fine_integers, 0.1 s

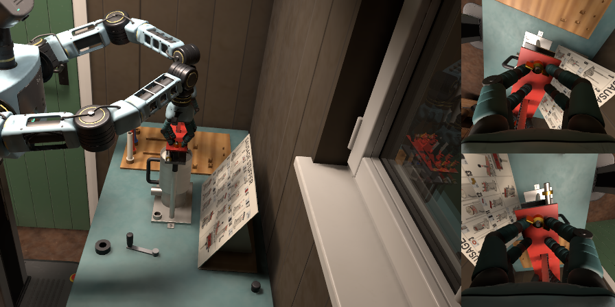R 550 -2 1113, 0 0 -100, -99 15 0, 21, tips 18 -19 131, 19 18 131, -19 18 131, -19 -18 131. L 553 142 1115, 0 0 -100, 95 32 0, 21, tips 19 19 131, 19 -19 131, -19 -18 131, -19 18 131. Base. Camera 571 -1144 1870, 11 82 -57, 99 -4 13
54968,-167,111340,-20462,23813,37,2081,1843,-1862,13112,1857,1838,13128,-1857,1845,13127,-1857,-1828,13095,55298,14217,111498,18347,25492,-30,2144,1881,1880,13091,1857,-1884,13072,-1857,-1810,13128,-1857,1811,13092,0,0,0

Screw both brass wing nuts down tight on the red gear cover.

54995,-35,111343,-20434,23835,25,1823,1864,-1890,13082,1857,1631,13051,-1857,1872,13134,-1857,-1813,13137,54350,14256,111441,24416,19777,-38,2064,1811,1789,13160,1857,-1833,13062,-1857,-1898,13049,-1857,1809,13059,-3,0,2
